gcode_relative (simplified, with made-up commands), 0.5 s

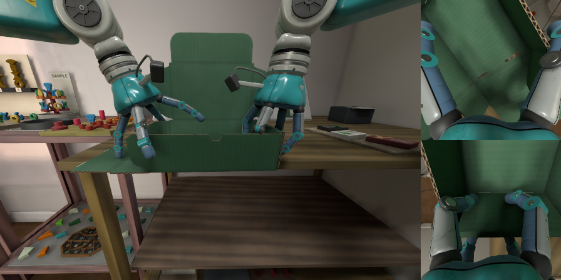R 430 -111 31, 0 12 -99, 72 -69 -9, 42, tips 0 -35 124, 37 0 124, 0 21 123, -21 0 123. L 450 99 38, 7 -39 -92, -99 -15 -2, 126, tips 0 91 111, 90 0 112, 0 -91 111, -91 0 111. Base. Head 0 17. Camera 170 0 124, 96 0 -30, 0 -100 0

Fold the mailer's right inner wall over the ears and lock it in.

T1 G91 G1 X-0.3 Y-2.0 Z0.9 A2.1 B0.4 C-0.1 S25.9
T1 M100 (thumb) 0.0 6.1 -2.3
T1 M100 (index) -8.2 0.0 -2.4
T1 M100 (middle) 0.0 -12.2 -3.8
T1 M100 (ring) 11.3 0.0 -3.8
T2 M100 (thumb) 0.0 0.0 1.2
T2 M100 (middle) 0.0 0.9 0.1
